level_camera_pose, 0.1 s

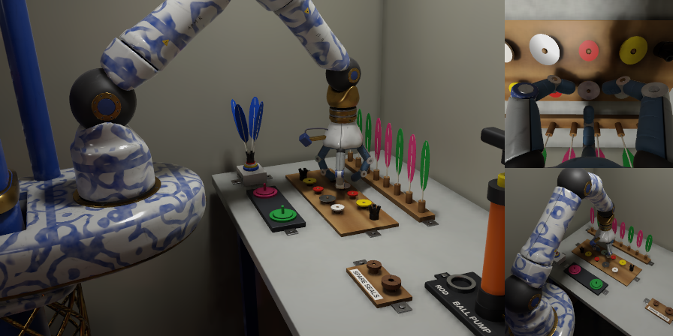R 182 449 1087, 0 100 -1, 26 1 97, 43, tips 0 -30 133, 25 15 133, -25 15 133. Base. Camera 475, -2 35 94, 100 6 0
R545612522500600499526501597043t500500500i500500500m500500500 B500500500

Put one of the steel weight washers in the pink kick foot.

R546614521500600499526501597043
